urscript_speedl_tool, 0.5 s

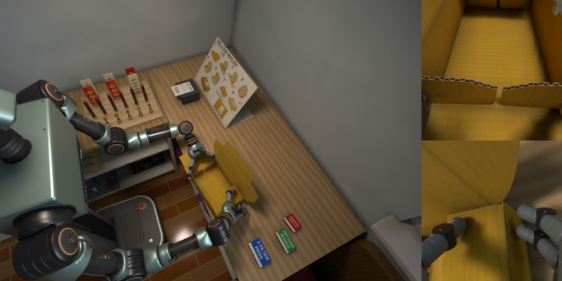R 161 1007 285, 43 60 67, 45 50 -74, 54, tips 0 -36 145, 12 35 146, -12 34 146. L 21 1048 436, 46 55 -70, -84 1 -54, 126, tips 0 90 136, 12 -76 144, -12 -73 146. Base. Camera 1082, 3 86 50, 100 -4 0

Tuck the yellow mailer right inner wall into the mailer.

speedl(in_tool([-0.027, 0.006, 0.028, -0.41, 0.00, -0.42]), a=5) # right
rq_move(217) # right
set_thumb([0.000, 0.025, -0.006]) # right
set_index([0.000, -0.019, -0.003]) # right
set_middle([0.000, -0.019, -0.004]) # right
speedl(in_tool([0.000, 0.000, 0.000, 0.00, 0.00, 0.00]), a=5) # left
rq_move(0) # left
set_thumb([0.000, 0.000, 0.000]) # left
set_index([0.000, 0.000, 0.000]) # left
set_middle([0.000, 0.000, 0.000]) # left
set_base([0.000, 0.000, 0.000])
